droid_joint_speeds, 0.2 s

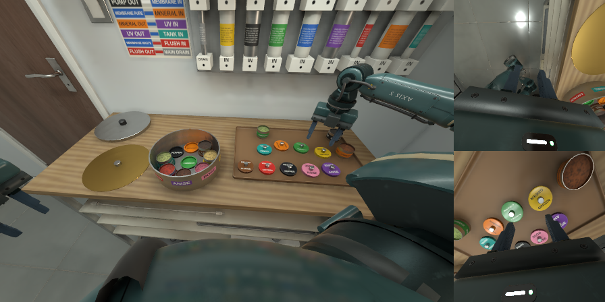R joints 81 97 -79 103 -88 92 -114, 334 -524 903, 0 0 -100, -86 -52 0, 64. L joints 130 60 -125 120 -73 82 -83, 383 265 949, -1 -1 -100, 71 -70 0, 36. Torso joints 320. Base. Head -26 44. Camera 103 -36 1252, 64 -31 -70, -44 -90 0

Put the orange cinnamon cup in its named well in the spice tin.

[0.26, 0.32, -0.34, -0.42, 0.00, -0.09, -0.67, 0.42, 0.00, 0.00, 0.00, 0.00, 0.00, 0.00, 0.00, 0.68, 0.002, 0.000, 0.000, 0.00, 0.00, 0.00]
